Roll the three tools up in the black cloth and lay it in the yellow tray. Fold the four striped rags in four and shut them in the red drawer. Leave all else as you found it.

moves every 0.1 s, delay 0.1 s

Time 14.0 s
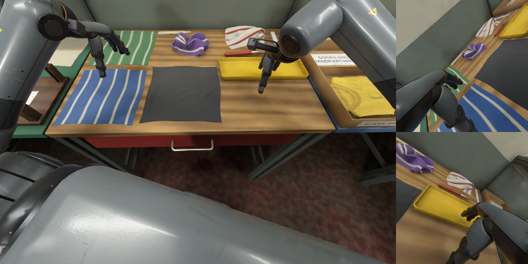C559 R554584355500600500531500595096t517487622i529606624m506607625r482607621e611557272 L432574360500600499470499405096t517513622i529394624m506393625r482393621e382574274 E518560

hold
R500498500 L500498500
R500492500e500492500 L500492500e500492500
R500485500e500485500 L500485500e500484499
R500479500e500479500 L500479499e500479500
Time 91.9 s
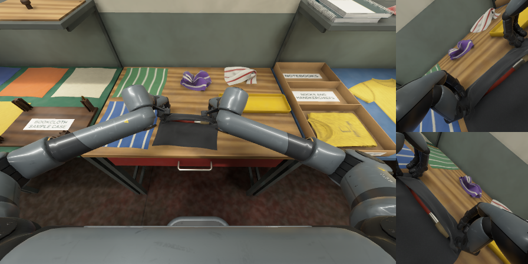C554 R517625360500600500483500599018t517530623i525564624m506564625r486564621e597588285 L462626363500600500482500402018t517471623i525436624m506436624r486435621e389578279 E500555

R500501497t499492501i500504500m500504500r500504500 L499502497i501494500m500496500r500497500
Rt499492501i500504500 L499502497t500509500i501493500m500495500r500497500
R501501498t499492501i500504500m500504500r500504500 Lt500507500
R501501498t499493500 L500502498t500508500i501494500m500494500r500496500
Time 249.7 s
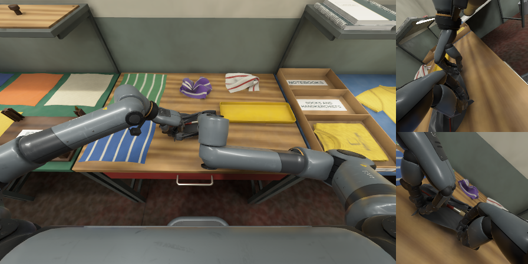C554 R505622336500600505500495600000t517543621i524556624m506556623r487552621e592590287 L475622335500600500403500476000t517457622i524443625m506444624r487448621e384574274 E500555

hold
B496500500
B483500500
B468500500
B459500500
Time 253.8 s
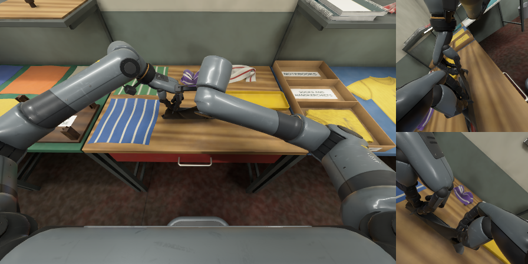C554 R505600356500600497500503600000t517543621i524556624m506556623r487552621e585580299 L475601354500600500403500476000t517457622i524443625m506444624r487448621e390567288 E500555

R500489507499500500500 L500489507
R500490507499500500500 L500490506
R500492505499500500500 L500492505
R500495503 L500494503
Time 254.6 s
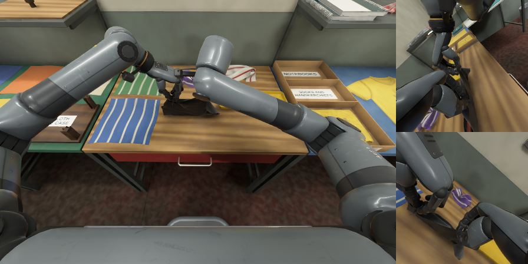C554 R505594360500600495500505600000t517543621i524556624m506556623r487552621e583577302 L475595358500600500403500476000t517457622i524443625m506444624r487448621e392565291 E500555

hold
hold
hold
hold
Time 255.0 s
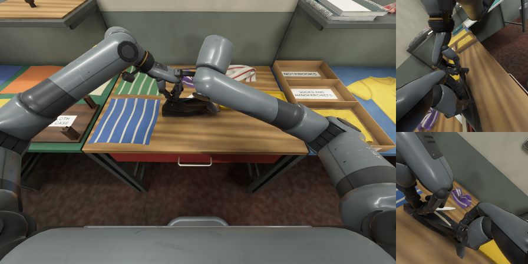C554 R505594360500600495500505600000t517543621i524556624m506556623r487552621e583577302 L475595358500600500403500476000t517457622i524443625m506444624r487448621e392565291 E500555

hold
hold
hold
hold
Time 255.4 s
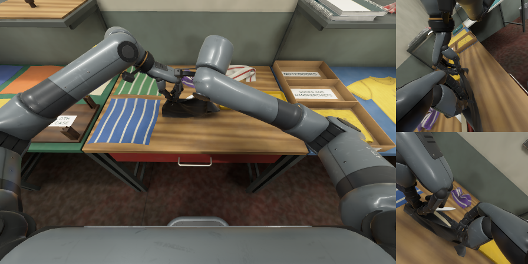C554 R505594360500600495500505600000t517543621i524556624m506556623r487552621e583577302 L475595358500600500403500476000t517457622i524443625m506444624r487448621e392565291 E500555

hold
hold
hold
hold
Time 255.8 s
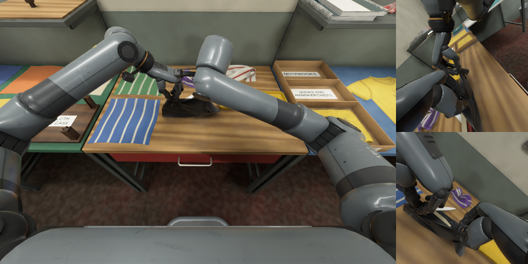C554 R505594360500600495500505600000t517543621i524556624m506556623r487552621e583577302 L475595358500600500403500476000t517457622i524443625m506444624r487448621e392565291 E500555

hold
hold
hold
hold
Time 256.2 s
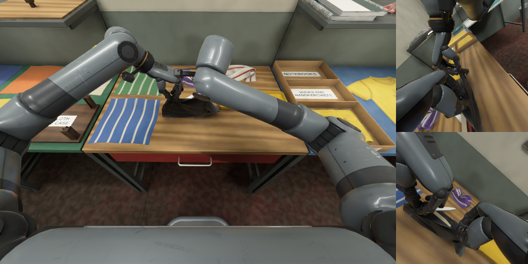C554 R505594360500600495500505600000t517543621i524556624m506556623r487552621e583577302 L475595358500600500403500476000t517457622i524443625m506444624r487448621e392565291 E500555

hold
hold
hold
hold
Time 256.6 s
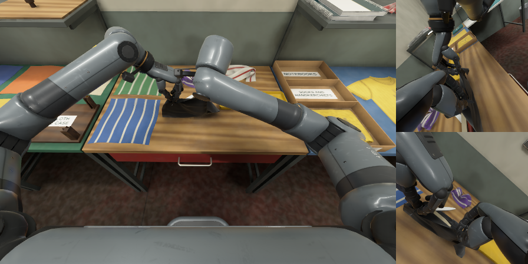C554 R505594360500600495500505600000t517543621i524556624m506556623r487552621e583577302 L475595358500600500403500476000t517457622i524443625m506444624r487448621e392565291 E500555

hold
hold
hold
hold
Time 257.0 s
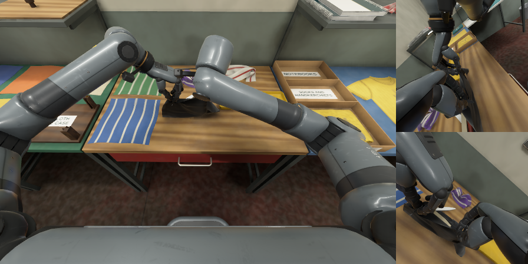C554 R505594360500600495500505600000t517543621i524556624m506556623r487552621e583577302 L475595358500600500403500476000t517457622i524443625m506444624r487448621e392565291 E500555

hold
hold
R500499501 L500498501
R500497502 L500496502
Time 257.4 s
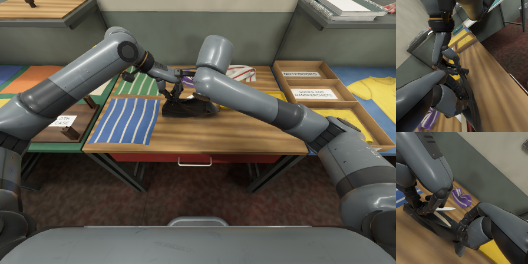C554 R505594360500600495500505600000t517543621i524556624m506556623r487552621e583577302 L475595358500600500403500476000t517457622i524443625m506444624r487448621e392565291 E500555

R500494502 L500494503
R500492503 L500493503
R500492503501500500500 L500492503
R500491503 L500491503
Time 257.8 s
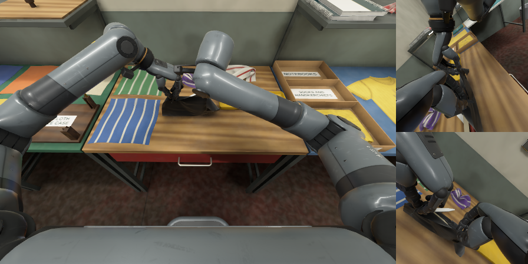C554 R505592361500600495500505600000t517543621i524556624m506556623r487552621e582576303 L475592360500600500403500476000t517457622i524443625m506444624r487448621e393564292 E500555

R501491503501500500500 L500490504
R500491503 L500490504
R500491504501500500500 L500491503
R500490503 L500491503
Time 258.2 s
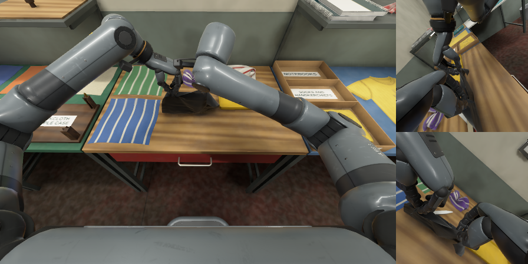C554 R505588363500600496500504600000t517543621i524556624m506556623r487552621e581574304 L475588361500600500403500476000t517457622i524443625m506444624r487448621e394563294 E500555

R500490502501500500500 L500491503
R500490502 L500491502
R500491503501500500500 L500491502
R500491502502500500500 L500490502
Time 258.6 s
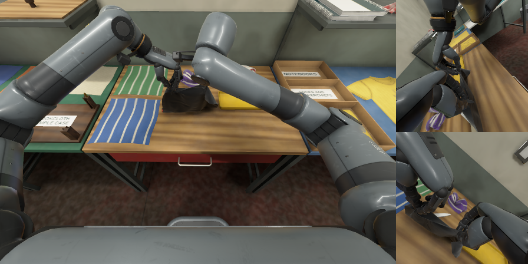C554 R505584364500600498500502600000t517543621i524556624m506556623r487552621e581573305 L475585362500600500403500476000t517457622i524443625m506444624r487448621e395561295 E500555

R500490502 L501490502
R500490501501500500500e501492503 L501490501
R500490501501500500500 L500490501
R501490501 L500490501
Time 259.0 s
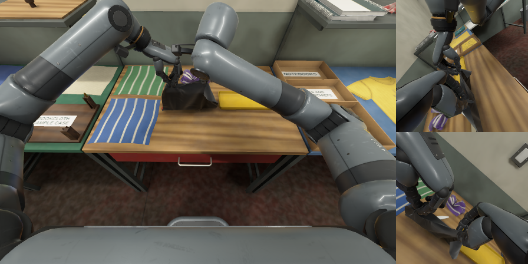C554 R505579365500600500500500600000t517543621i524556624m506556623r487552621e580570306 L475580363500600500403500476000t517457622i524443625m506444624r487448621e396559296 E500555

R500490501501500500500 L500490501
R500490500 L500490501
R500490500502500500500 L500490501
R500491500 L500490501
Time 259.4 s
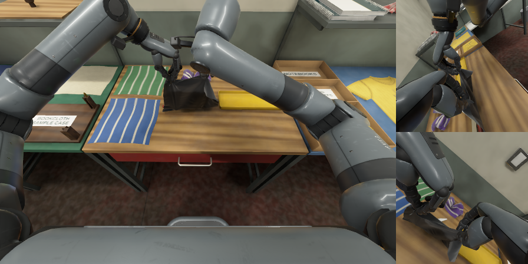C554 R505575366500600501500499600000t517543621i524556624m506556623r487552621e580568307 L475576364500600500403500476000t517457622i524443625m506444624r487448621e397558297 E500555

R500491501501500500500 L500490500
R500490501501500500500 L500490500
R500490500502500500500 L500490501
R500490500 L500490501
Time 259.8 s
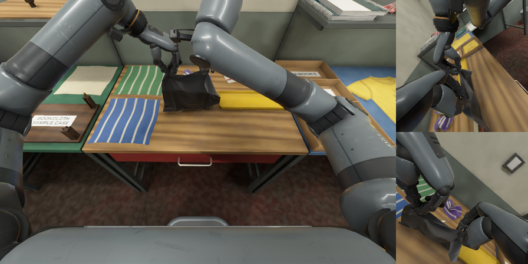C554 R505571366500600503500497600000t517543621i524556624m506556623r487552621e579566308 L475572364500600500403500476000t517457622i524443625m506444624r487448621e397556298 E500555

R500490500501500500500 L500490500
R500490500502500500500 L500490500
R500490500 L500490500
R500490500501500500500 L500490500
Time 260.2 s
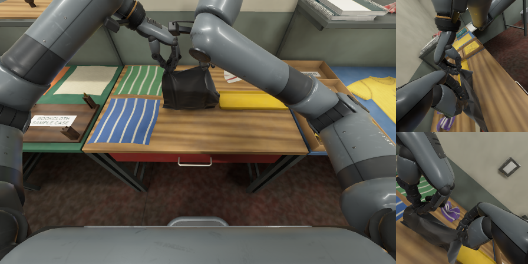C554 R505567366500600506500494600000t517543621i524556624m506556623r487552621e579565309 L475567365500600500403500476000t517457622i524443625m506444624r487448621e398554299 E500555

R500491500501500500500 L500491500
R500492500502500500500 L500492500
R500493500 L500493500
R500495500 L500495500
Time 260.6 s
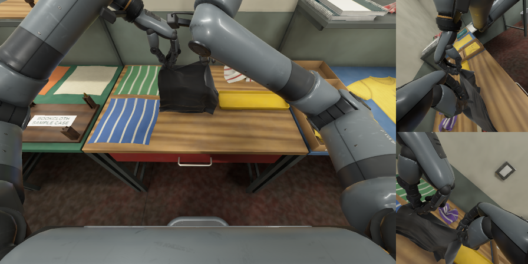C554 R505563366500600508500492600000t517543621i524556624m506556623r487552621e579563310 L475563365500600500403500476000t517457622i524443625m506444624r487448621e399552300 E500555

R500497500
hold
L500500500
hold
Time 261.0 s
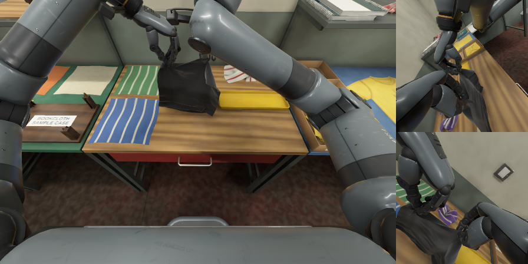C554 R505561366500600508500492600000t517543621i524556624m506556623r487552621e578562310 L475562365500600500403500476000t517457622i524443625m506444624r487448621e399552301 E500555

hold
hold
hold
hold
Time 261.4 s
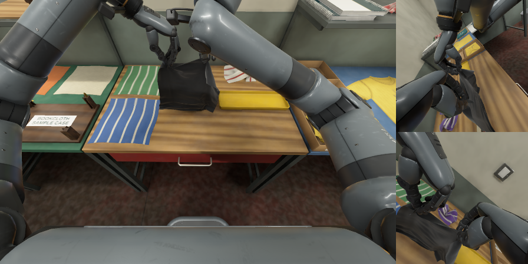C554 R505561366500600508500492600000t517543621i524556624m506556623r487552621e578562310 L475562365500600500403500476000t517457622i524443625m506444624r487448621e399552301 E500555

hold
hold
hold
hold
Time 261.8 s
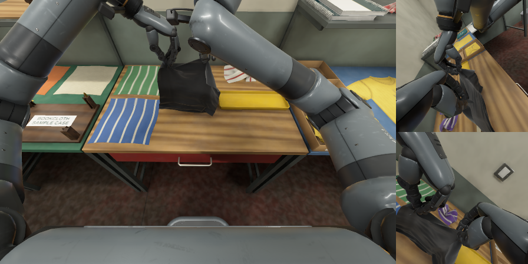C554 R505561366500600508500492600000t517543621i524556624m506556623r487552621e578562310 L475562365500600500403500476000t517457622i524443625m506444624r487448621e399552301 E500555

hold
hold
hold
hold
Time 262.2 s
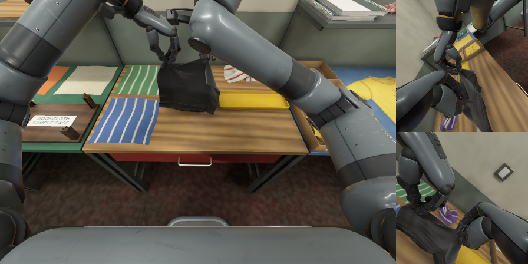C554 R505561366500600508500492600000t517543621i524556624m506556623r487552621e578562310 L475562365500600500403500476000t517457622i524443625m506444624r487448621e399552301 E500555

hold
hold
hold
hold
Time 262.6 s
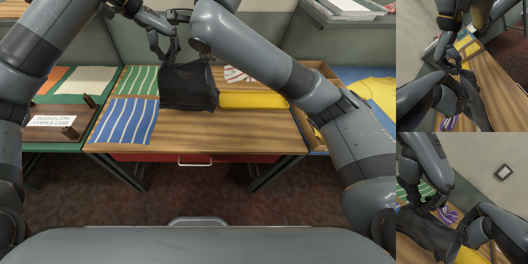C554 R505561366500600508500492600000t517543621i524556624m506556623r487552621e578562310 L475562365500600500403500476000t517457622i524443625m506444624r487448621e399552301 E500555

hold
hold
hold
hold
